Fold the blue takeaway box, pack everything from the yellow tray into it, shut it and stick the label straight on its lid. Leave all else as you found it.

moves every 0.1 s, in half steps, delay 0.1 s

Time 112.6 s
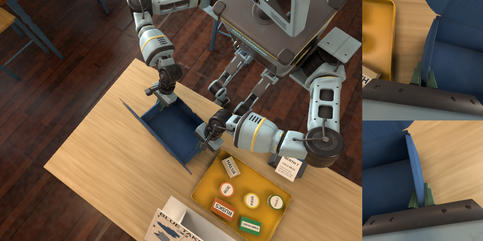C571 R468733349467589470432499573009e457667434 L517732299468590469431500573008e599656285

L502506499
hold
hold
R500506500501498497509
hold
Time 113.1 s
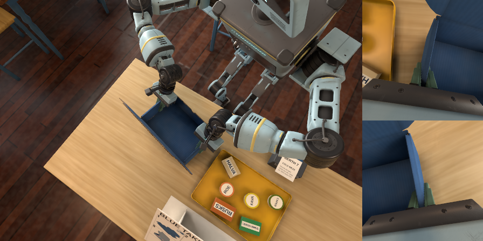C571 R468733349467589470432499573009e457666434 L517732299468590469431500573008e600656285

L501510497
R501510502 L501514497
R500512500 L501520497
R500516500 L501524497
R500520500 L501528497
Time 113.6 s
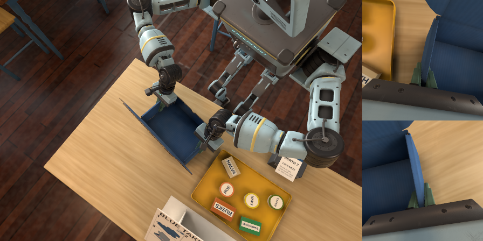C571 R468733349467589470432499573009e457667434 L517732299468590469431500573008e600657285

R500522500 L501530497
R500522500 L501532497
hold
hold
R500510500 L501516497
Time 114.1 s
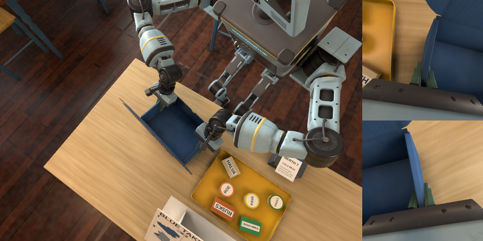C571 R468734349467590470432499573009e457667434 L517732299468590469431500573008e599657285

R500502500 L501504497
R500500500 L501500497
hold
hold
R497500502497498499510 L503500498503500501509
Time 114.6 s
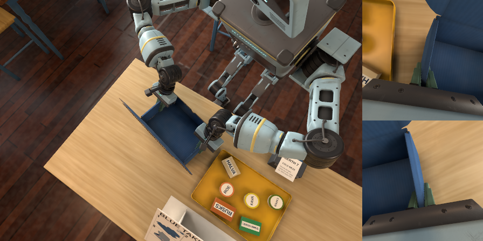C571 R468733349468590471432499573009e457667434 L517732299468590469431500573008e600657285

R496500505497498499509
R496500505 L504500495
R496502505 L504502495
R495506503 L504506495500498500500
R497510502500500500500 L502512496
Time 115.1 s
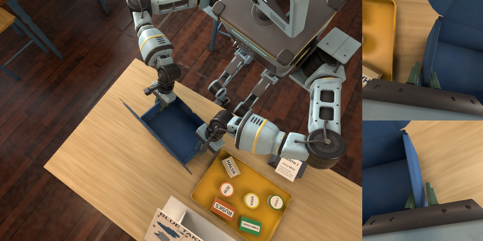C571 R468733350468590470431500572019e456667436 L517732299468590470431499573018e601657285

R497512502 L502516496
R497514502 L502518496
L502516496
hold
R497512502
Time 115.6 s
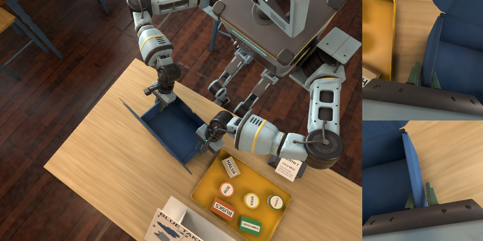C571 R468734350469590470431500572019e456667436 L517734299467590470431499573018e601658285

hold
L502508496
L502514496
R497510502 L502522496
L502526496
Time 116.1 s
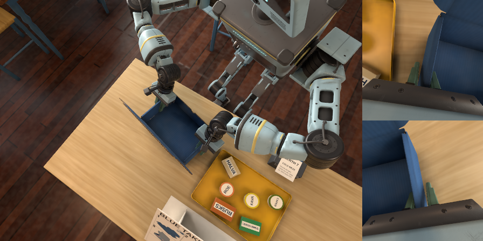C571 R468734350469590470431500573019e456667436 L517734299467590470431499572018e601659285

L502530496e496506500
L502530496
L503530493
L503530493
hold
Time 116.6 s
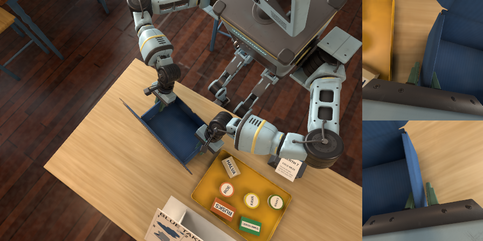C571 R468734350469590470431500573019e456667435 L517735299468590472431498573018e600658285

hold
hold
hold
R497502502 L501508494
R497496502502500503500 L501492494493498500500
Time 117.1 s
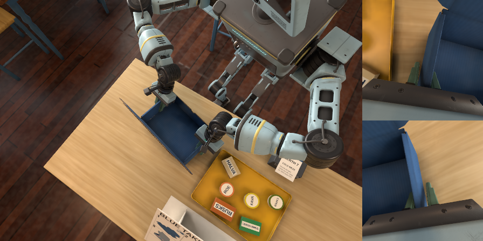C571 R468734350469590470431500573019e456667435 L517735299469591472431499572018e600658285

R495494503503502505500 L502488492490496499500
R495494503504504507500 L502492492489496498500
R496500505e504490488 L501506494
R497506502 L501518494
R497508502501500502500 L504524495
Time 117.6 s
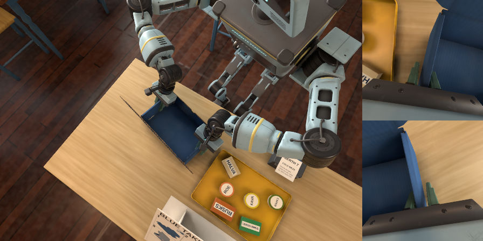C571 R467733350465590473433496574019e457666434 L517734299471590467430503572018e598657285

R497510502 L504530495
L505534497
L507538496
L507538496
L507536496494498499500
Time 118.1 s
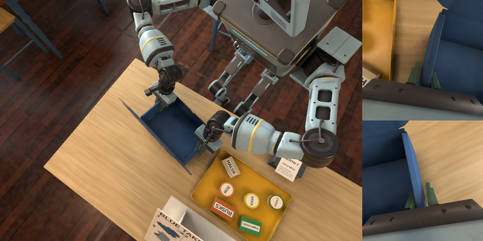C571 R467733350466590473433496574019e457666433 L517735299471590469430502571018e598659285

hold
hold
hold
hold
L506538494
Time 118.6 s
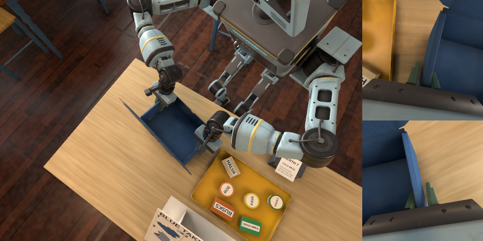C571 R467733350466590473433496574019e457666433 L517735299472591469430503571018e598659285

L504542495
L504544495
hold
L506542494
hold
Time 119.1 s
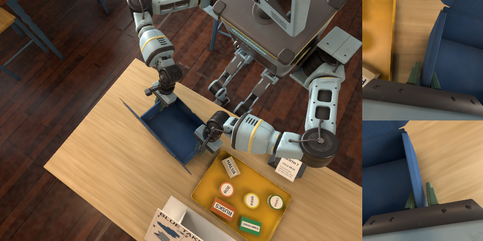C571 R467733350465590473433496574019e457666433 L517736299472591470430503571017e598659285

hold
hold
hold
R497504502 L501542494493500504500
R497502502 L497542495494502506500
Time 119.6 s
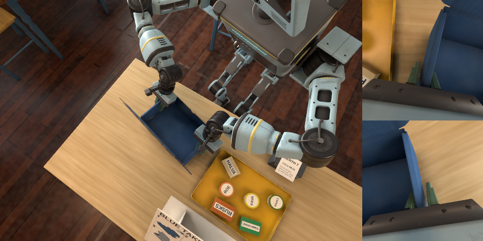C571 R467733350465590473433496574019e457666433 L517736299473591470430503571017e598659285

L498542494494500506500e497514499
Le496514500
hold
hold
R494508499 L501530494492500503500
